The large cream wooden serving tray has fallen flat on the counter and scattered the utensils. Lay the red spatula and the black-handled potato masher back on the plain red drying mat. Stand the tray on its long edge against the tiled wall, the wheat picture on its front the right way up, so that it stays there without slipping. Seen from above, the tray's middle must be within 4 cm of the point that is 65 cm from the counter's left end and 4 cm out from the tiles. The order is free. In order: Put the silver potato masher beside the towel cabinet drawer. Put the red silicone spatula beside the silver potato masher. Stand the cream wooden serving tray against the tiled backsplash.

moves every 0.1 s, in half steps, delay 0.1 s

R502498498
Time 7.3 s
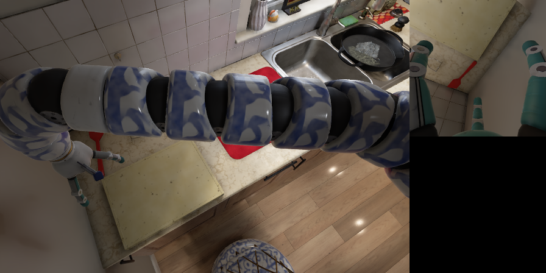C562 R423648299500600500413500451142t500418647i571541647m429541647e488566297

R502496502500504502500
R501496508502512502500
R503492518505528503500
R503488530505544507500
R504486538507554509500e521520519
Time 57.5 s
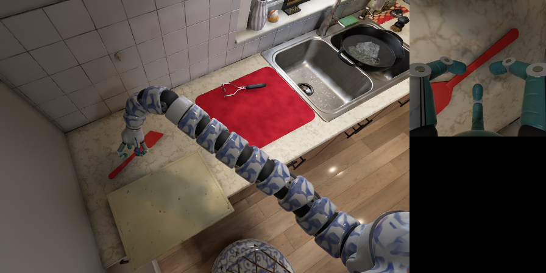C562 R421719344472589465405477520040t500472633i524514632m476514632e501659340

hold
hold
hold
R500504498
R498510498
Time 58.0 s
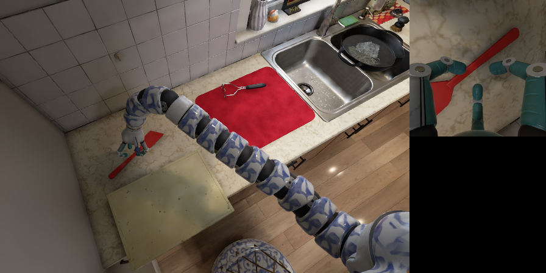C562 R421719345471589465405477520040t500472633i524514632m476514632e501659340

R496520499
R496528501
R496532501
R498532500
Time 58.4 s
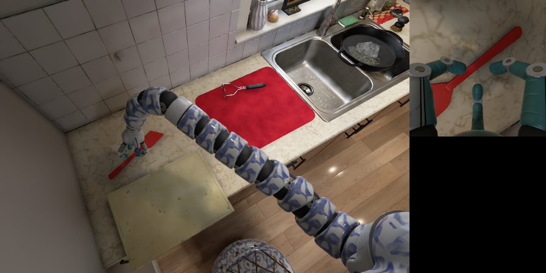C562 R421722345471589465405477520040t500472633i524514632m476514632e500659340

R498526498
R500522498
R500516498
R502510500
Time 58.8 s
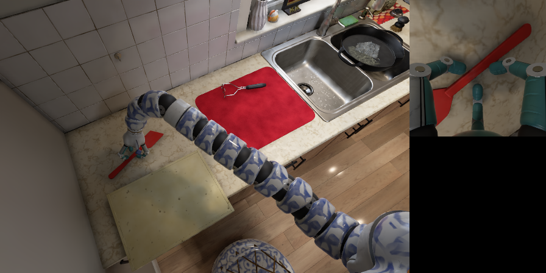C562 R420727345472589465405478520040t500472633i524514632m476514632e499661340

hold
R500506500
Rm499500501
hold
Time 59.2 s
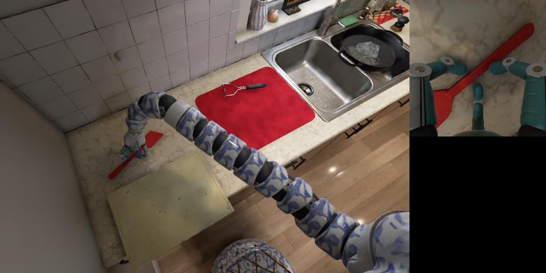C562 R420728345472589465405478520039t500473632i524514632m477514632e499662340

Rt500498502
Rm498500502
Rt500504501i496498500m503498501
R502508498
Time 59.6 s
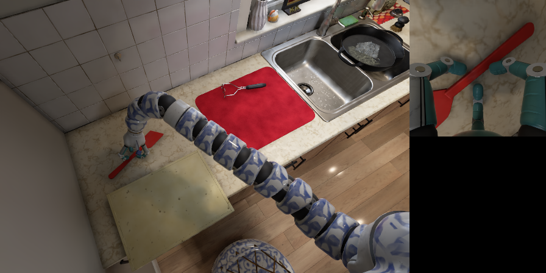C562 R420728345472589465405478520038t500473632i524514632m477514632e499661340

Ri496498500m504497500
Rt500502501i496498501m503497501
Rt500502501i496498500m503497500
Rt500502501i496497500m503497501
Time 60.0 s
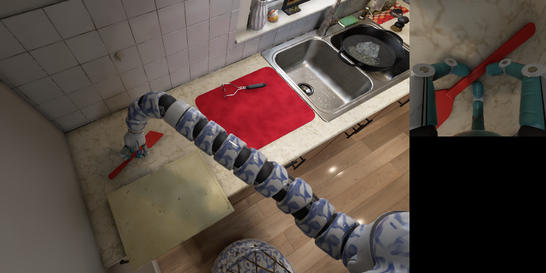C562 R421728345472589465405478520027t500478632i519511633m482511632e499661340

Rt500503501i496497500m503497501
Rt500503501i496497500m503497501
Rt500498501i496497500m501499500
Ri495498500m499500500
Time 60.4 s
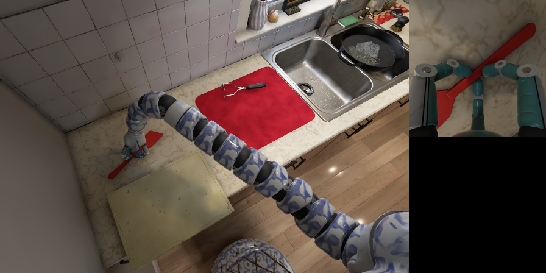C562 R420728345472589465405478520020t500481632i515508633m485509633e499662340

Ri495498500
Ri495498500
R500504498i495497500
Ri495497499
Ri495497499
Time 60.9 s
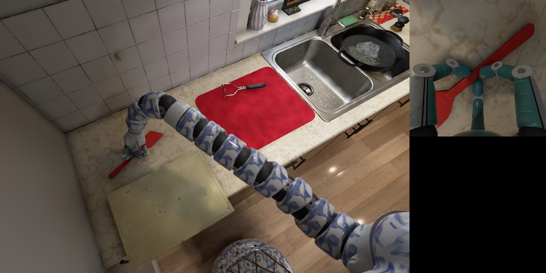C562 R420728345472589465405477520017t500480631i510506633m485509632e499662340

Ri494497499
hold
Rt500501500i498499498m501499499
R502504500t500504499i495498496m504497497
R502500500t500506498i493496494m507496496
R502492500i492495494m507495496
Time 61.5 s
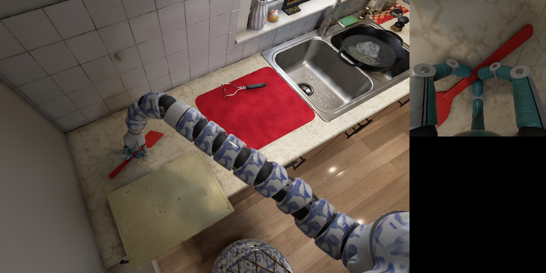C562 R420728345472589465405478520014t500481631i507504632m485509632e499662340

R500482500t500505498i495497497
R500468498
R502454498t500503499i501501502m503495498
R504446497
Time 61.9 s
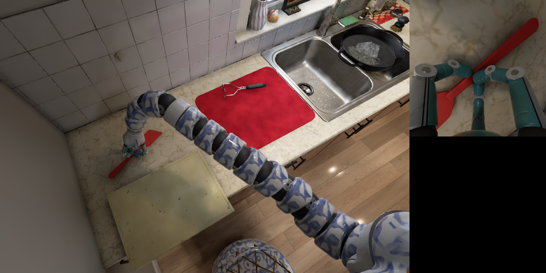C562 R420725345471589465405477520008t500481632i501501628m487510632e499660340

R504440497500498500500t500503498i501501501m503495497
R501442496t500504498i499500500m504495496
R501450496t500504497m505494495e495464493
R501466494i499499499e497484494
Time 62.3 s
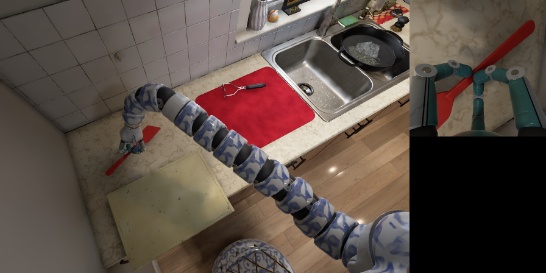C562 R420718345471589465405477520008t500482632i502501628m487509632e499653339

R504482497t500506497i497498499m507493495
hold
Ri498499500
hold
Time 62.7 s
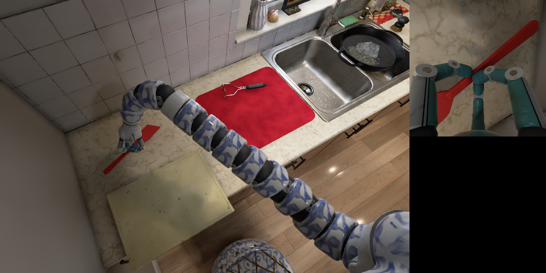C562 R420713345472589465405477519007t500482632i500500628m487509633e499650339

hold
hold
R502490498e500496500
R502472498e502482500
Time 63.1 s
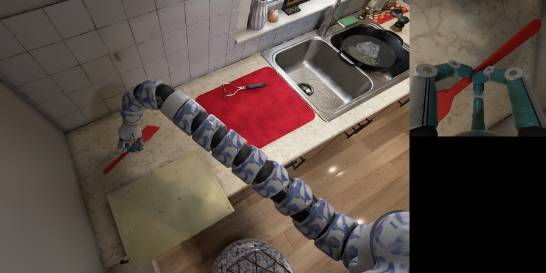C562 R420713345472589465405477519006t500482632i500500628m487509633e498650339

R502452498e500458500
R502438498e500438498
R502432498e500430498
R501438496e500436500
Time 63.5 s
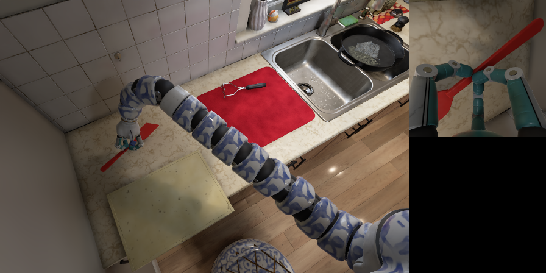C562 R420707345472589465405477520006t500482632i499500628m488509633e499645339

R501444496t500506496i500500501m506492494e500442500
R502456498e500456502
R502472498e500472500
Re500488500
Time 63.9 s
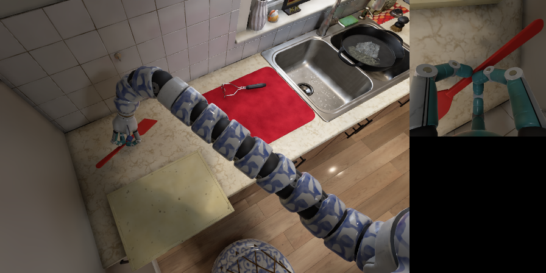C562 R420697345472589465405477520006t500482632i499500628m488508633e499635339

hold
hold
hold
hold
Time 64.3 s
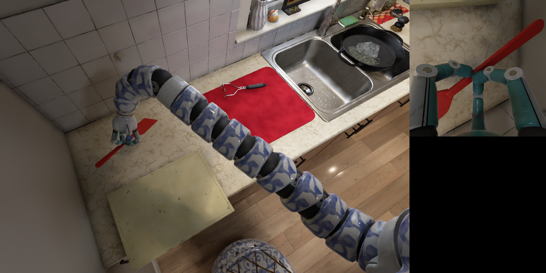C562 R420697345472589465405477519006t500482632i499500628m488508633e499635339

Ri501501502m505492494
R506496501
R514496510500502500500
R531494530500504500500
R551494553500506500500
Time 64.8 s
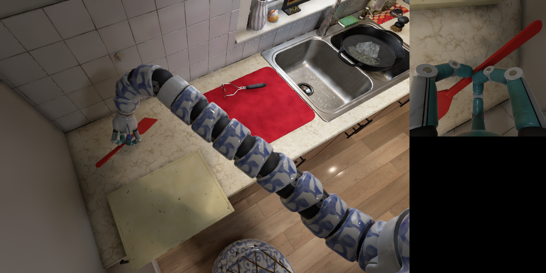C562 R421696346472589465405477520006t500482632i499500628m487508633e499635339

R572496574500508500500
R587498590500510500500
R594496595500512500500
R592494587500510500500
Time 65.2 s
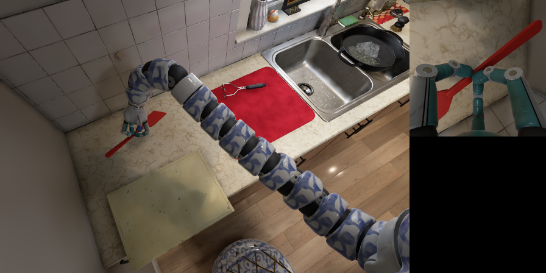C562 R430696357470589466406477524006t500482632i499500628m487508633e507643347

R588496581500510498500e572508560
R587494576500508498500e579496563
R589496575498510498500
R592496573498508500500
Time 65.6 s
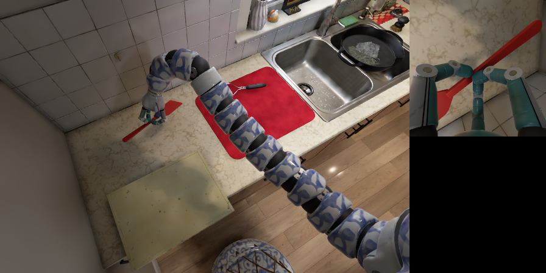C562 R445695371468589469407477529006t500482632i499500628m487508633e519647356

R596498572498510500500t500507496i502502503m505491494
R603498577500510500500
R611500576500512500500
R617502575500512500500
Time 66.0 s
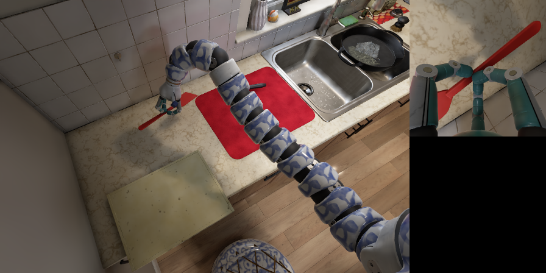C562 R460695384466589470409477535006t500483632i500500628m487508633e534648365

R623504574500512500500
R627506571500512500500
R628508567500512500500
R629512563500512500500
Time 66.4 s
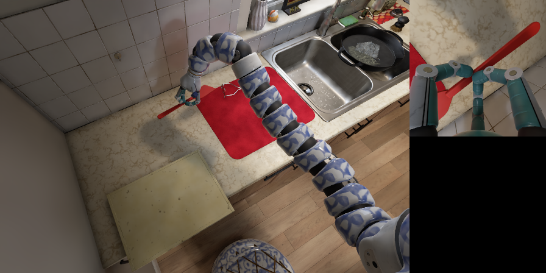C562 R480696397464589473412477541006t500483632i500500628m487508633e552649373

R633514558500512500500
R632516554500512500500
R635518548500512500500
R635520546500512498500
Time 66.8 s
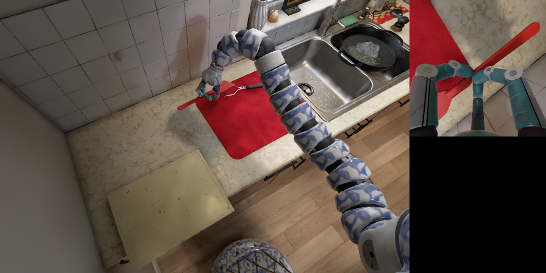C562 R501698407462589475415477547006t500483632i500500628m487508633e571651377

R636522540498512498500
R637524537498512498500
R639526533500514500500
R640528529500514500500
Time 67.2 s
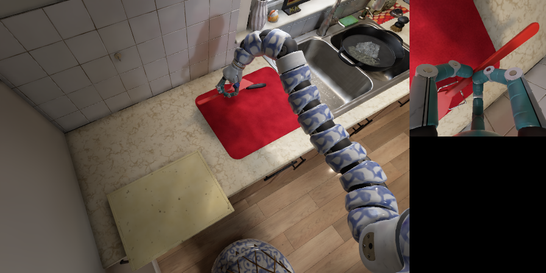C562 R524702415461589477418477553006t500483632i500500628m487508633e589653379

R639530523500512500500
R641532519500512500500
R640534513500512500500
R635536509500512500500e608514481
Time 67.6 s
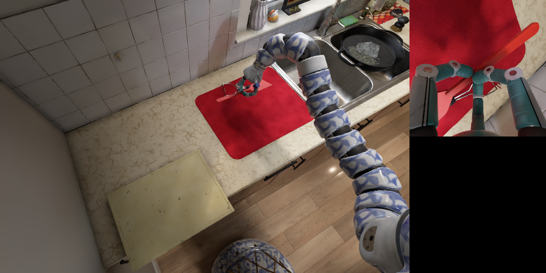C562 R547708420459589481423477559006t500483632i500500628m487508633e607657377

R618542506500510500500e604494480
R598548503500508498500e593472485
R568556497500506498500e569470487
R540554498e545470493
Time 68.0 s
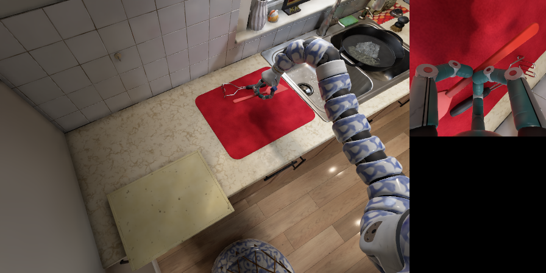C562 R567715422457589483426477564006t500483632i500500628m487508633e624658374

R520546497
R507538495500502500500i503502504
R502522498
R499514496
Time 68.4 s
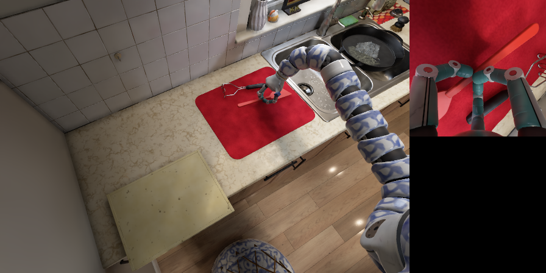C562 R572723422457589484427477565006t500483632i500500628m487508633e629655373

hold
R500500498
R500498498
hold
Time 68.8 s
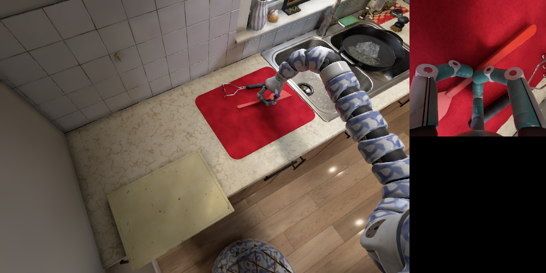C562 R572726422457589484428477565006t500483632i500500628m487508633e629656373

hold
hold
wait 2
R497496496
hold
